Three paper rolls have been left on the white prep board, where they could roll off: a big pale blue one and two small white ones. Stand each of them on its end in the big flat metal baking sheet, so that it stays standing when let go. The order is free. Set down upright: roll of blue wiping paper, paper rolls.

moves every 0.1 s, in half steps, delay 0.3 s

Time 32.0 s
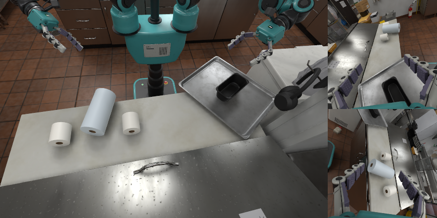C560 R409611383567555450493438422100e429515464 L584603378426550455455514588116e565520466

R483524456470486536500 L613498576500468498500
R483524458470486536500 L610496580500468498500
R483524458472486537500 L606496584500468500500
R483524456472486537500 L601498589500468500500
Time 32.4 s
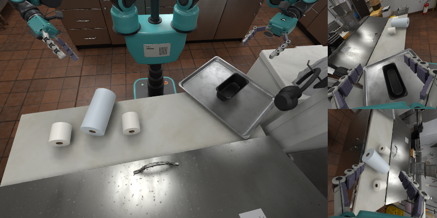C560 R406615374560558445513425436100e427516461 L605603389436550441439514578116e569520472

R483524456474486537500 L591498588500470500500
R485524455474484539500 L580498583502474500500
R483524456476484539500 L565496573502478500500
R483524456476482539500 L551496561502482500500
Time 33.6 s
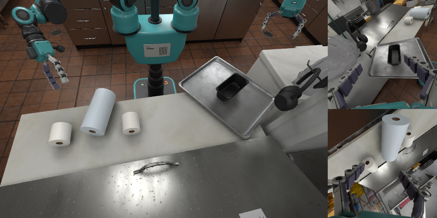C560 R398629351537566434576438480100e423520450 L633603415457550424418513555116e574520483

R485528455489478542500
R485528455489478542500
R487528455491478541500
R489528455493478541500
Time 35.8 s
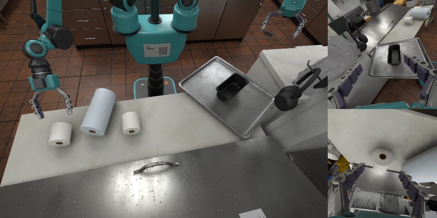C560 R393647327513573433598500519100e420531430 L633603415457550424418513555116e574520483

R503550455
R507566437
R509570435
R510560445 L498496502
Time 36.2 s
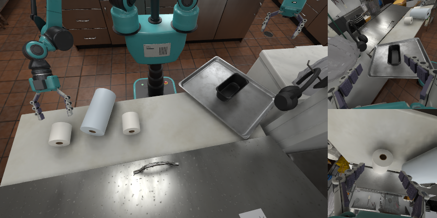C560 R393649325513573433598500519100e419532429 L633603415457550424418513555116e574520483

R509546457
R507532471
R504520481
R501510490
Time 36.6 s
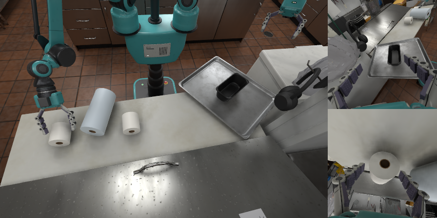C560 R395661314514573433598500519100e417543419 L633603415457550425418513555116e574520483

hold
hold
R500496502500500502471
hold
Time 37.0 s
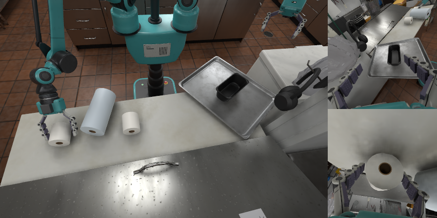C560 R395665310513573433598500519100e417548414 L633603415457550424418513555116e573520483

hold
hold
hold
hold
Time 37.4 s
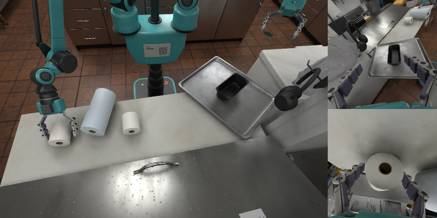C560 R395665310513573433598500519086e417548414 L633603415457550424418513555116e573520483

R498494502
R498478502500500500495
R498458502
R498434504
R500422504
R500438504
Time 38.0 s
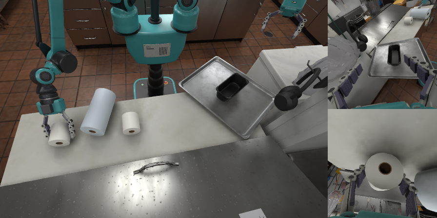C560 R395663310513573433598500519075e417546416 L633603415457550425418513555116e573520483

R500466502498500498500
hold
R498496500
hold
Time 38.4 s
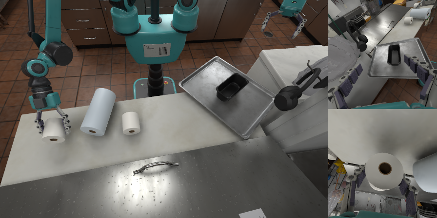C560 R395653311513574434598500519075e420540420 L633603415457550424418513555116e573520483

hold
hold
hold
R518474500
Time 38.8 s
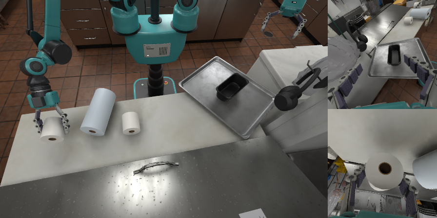C560 R395652310513573433598500519075e420540420 L633603415457550425418513555116e573520483

R538452498500500498500
R564430497501504494500
R580422499502508486500
R601422501503514477500
R613428503507520469500
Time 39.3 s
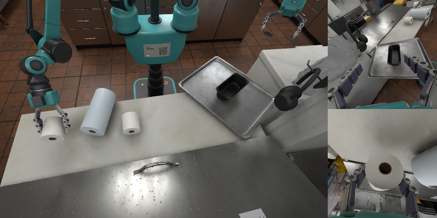C560 R398649310514573433598499519075e421538422 L633603415457550425418513555116e573520483

R624438508508522463500
R628448510510522461500
R632458513510522461500
R635466515512522460500
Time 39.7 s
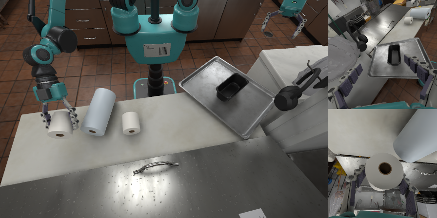C560 R414637309517573434599488512075e430530428 L633603415457550424418513555116e573520483

R635474517514522460500
R635478519516522462500
R635484521516522462500
R637490521516524462500
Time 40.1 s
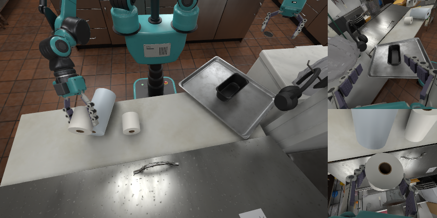C560 R439629311525572436593463495075e440524434 L633603415457550424418513555116e573520483

R637496523518524462500
R635500523520522463500
R636502525520522463500
R634504525520522463500
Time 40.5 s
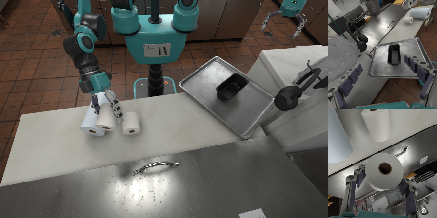C560 R460627314531572438582447480075e445523436 L634603415457550424418513555116e573520483

R636506525522522465500
R634510525524522465500
R634512525524522467500
R632516527524522467500
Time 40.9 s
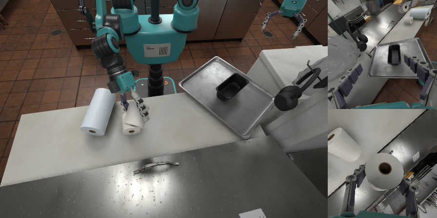C560 R484628317538571441565434463075e452523436 L634603415457550424418513555116e573520483

R634516527526522467500
R634518527526522467500
R632518527529522469500
R632520529529520471500
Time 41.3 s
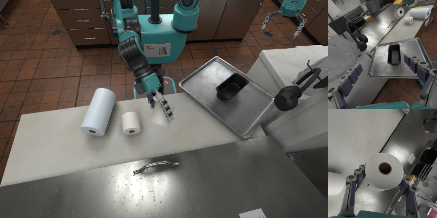C560 R508631321545571446545430445075e459524434 L634603415457550425418513555116e573520483

R630520529531520470500
R632520529531522470500
R630520531531522472500
R631520533531522474500
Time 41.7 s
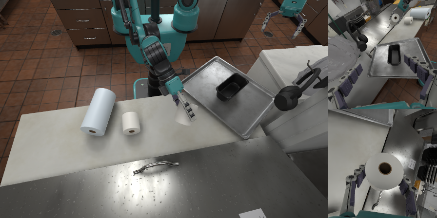C560 R531635325551571451524434429075e468528431 L634603415457550424418513555116e573520483

R631518535533522474500
R631518535533522474500
R629520538533522476500
R629520540533520476500
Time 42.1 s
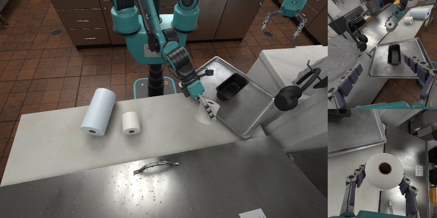C560 R555639330557570457504446416075e478534428 L634603415457550425418513555116e573520483

R628520544536520478500
R626520548536520478500
R623520554538522480500
R620522561536520482500
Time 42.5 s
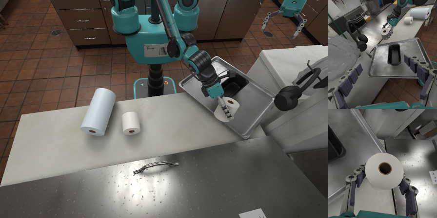C560 R578643336562570463485465408075e488541426 L634603415457550424418513555116e573520483

R612522568530518484500
R603524571523512489500
R592526564513508492500
R580530551
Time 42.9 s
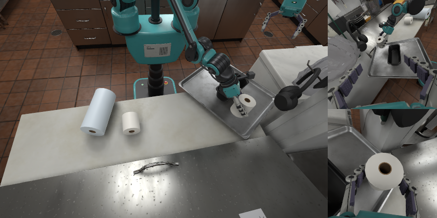C560 R600648344566569471470488405075e498549426 L634603415457550425418513555116e573520483

R560538533
R540544520
R519542510
R507532507
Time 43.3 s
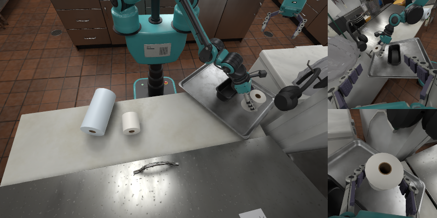C560 R617653355568569474464500407075e507556429 L634603415457550424418513555116e573520483

R500518504
hold
hold
hold
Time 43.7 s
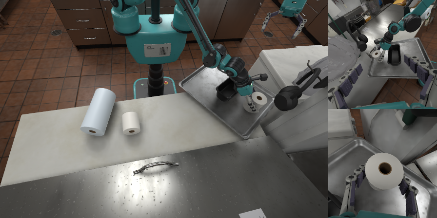C560 R623661357568569474464500407075e511563428 L634603415457550425418513555116e573520483

R498500502500500502523
hold
hold
hold
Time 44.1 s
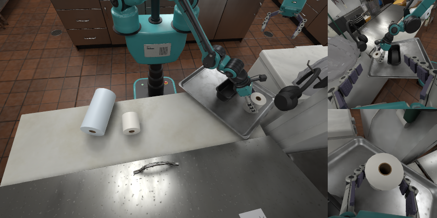C560 R623662357568568474464500407075e511564428 L634603415457550424418513555116e573520483

hold
hold
R494490503
R481470506496498500500
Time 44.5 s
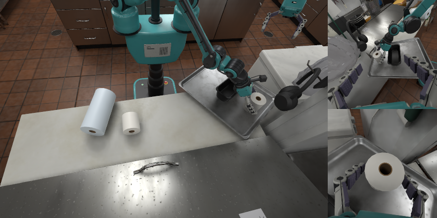C560 R623663357568569474464500407098e512564428 L634603415457550424418513555116e573520483

R461446514492496503500
R444422521481490506500
R433412526473484511500
R429412528466480516500 L496496502500498498500
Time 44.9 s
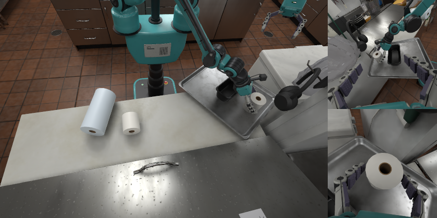C560 R621659358567569474465498406098e510560429 L634603415457550425418513555116e573520483

R429416528464478518500
R427422531464478520500
R425426531464478522500 L498496502500500500500
R419432533464480522500
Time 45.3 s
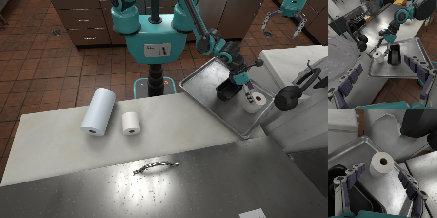C560 R611646362565569469474482405098e504547434 L633603415458550424418514555116e573520483

R416438536464478522500
R410450539467478524500
R406462541467478526503
R402480537467478526500
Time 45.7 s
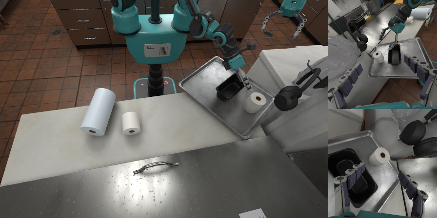C560 R596633368560570461492457410098e491531445 L634603415458550424418514555116e573520483

R397492532469478526500
R393502518469478528500
R390504505471478529500
R391508494471478529500
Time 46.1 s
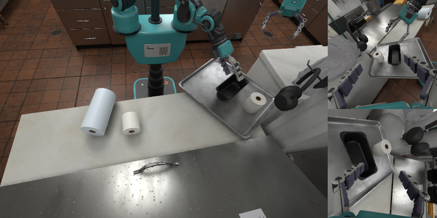C560 R582629374556570456509442419101e484524451 L634603415458550424418514555116e573520483

R390508488471478531500
R391510482473478531500
R391510480473478531500
R393510476476478533500
